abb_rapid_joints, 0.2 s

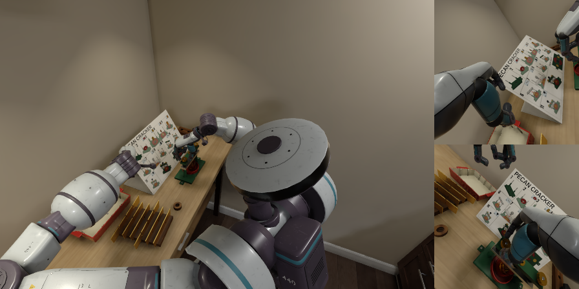R joints 77 56 -45 121 66 -74 16, 667 -187 160, 2 0 -100, 80 61 2, 17, tips 20 33 153, 25 84 154, 9 56 87. L joints 119 52 -92 123 43 -56 59, 730 80 233, 33 -7 -94, -84 43 -32, 23, tips 24 -28 133, 25 -89 136, 9 -54 93. Torso joints 454. Base. Camera -61 405 1011, 51 -59 -63, -73 -68 6
T_ROB_R: MoveAbsJ [77.3,55.7,-44.8,120.7,66.0,-73.9,16.4], vmax, fine, tool0;
T_ROB_R: g_MoveTo 17.0;
T_ROB_R: Set_thumb [20.3,32.6,153.1];
T_ROB_R: Set_index [25.1,84.3,154.2];
T_ROB_R: Set_middle [8.7,55.7,87.0];
T_ROB_L: MoveAbsJ [119.0,52.3,-92.4,122.9,43.1,-56.1,58.7], vmax, fine, tool0;
T_ROB_L: g_MoveTo 23.1;
T_ROB_L: Set_thumb [24.1,-27.9,132.9];
T_ROB_L: Set_index [24.8,-88.7,135.5];
T_ROB_L: Set_middle [8.6,-54.3,92.6];
Set_torso [453.8];
Set_base [0.0,0.0,0.0];

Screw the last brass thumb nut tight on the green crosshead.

T_ROB_R: g_MoveTo 8.7;
T_ROB_R: Set_thumb [3.8,39.7,153.1];
T_ROB_R: Set_index [41.1,77.1,154.2];
T_ROB_L: g_MoveTo 22.7;
T_ROB_L: Set_thumb [24.2,-28.0,132.9];
T_ROB_L: Set_index [24.7,-89.4,135.4];
T_ROB_L: Set_middle [8.6,-54.5,92.2];
Set_base [-0.1,-0.1,0.0];
